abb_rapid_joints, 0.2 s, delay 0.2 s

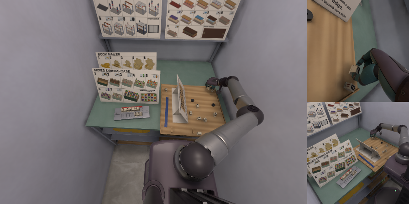R joints 55 94 68 42 -38 46 -93, 698 -319 61, 27 -21 -94, 62 78 0, 9, tips 15 30 124, 16 63 126, 7 44 67, -9 40 60, -21 40 54. Torso joints 822. Base. Head 3 57. Camera 13 155 844, 54 3 -84, 5 -100 0
MoveAbsJ [55.3,93.5,68.0,42.0,-37.7,46.4,-93.4], vmax, fine, tool0;
g_MoveTo 8.6;
Set_thumb [15.3,29.5,124.2];
Set_index [15.7,62.8,125.6];
Set_middle [6.7,43.5,67.3];
Set_ring [-9.5,40.1,59.7];
Set_little [-20.6,39.8,54.2];
Set_torso [822.4];
Set_base [0.0,0.0,0.0];
Set_head [2.8,57.3];

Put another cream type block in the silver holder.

MoveAbsJ [56.0,92.0,68.8,43.3,-38.7,47.2,-91.8], vmax, fine, tool0;
g_MoveTo 0.0;
Set_thumb [17.0,46.3,118.8];
Set_index [18.3,44.7,119.6];
Set_middle [6.7,44.6,63.5];
Set_ring [-10.4,41.2,57.0];
Set_little [-21.0,40.8,51.8];
Set_torso [819.5];
Set_base [-0.1,0.2,0.0];
